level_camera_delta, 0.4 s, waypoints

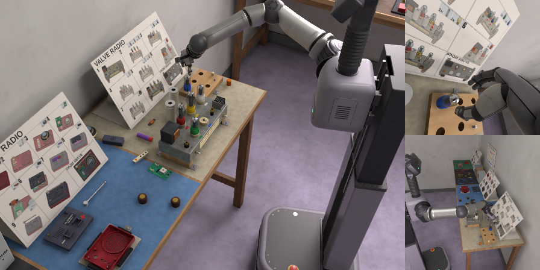R -46 1159 1537, 1 100 0, -37 1 93, 46, tips 12 10 104, 20 68 105, 5 69 105, -8 34 55. Base. Camera 1289, 1 71 71, 100 -1 0

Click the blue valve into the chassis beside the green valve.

R500509500500501500500t500500500i500500500m500500500r500500500 B500500500
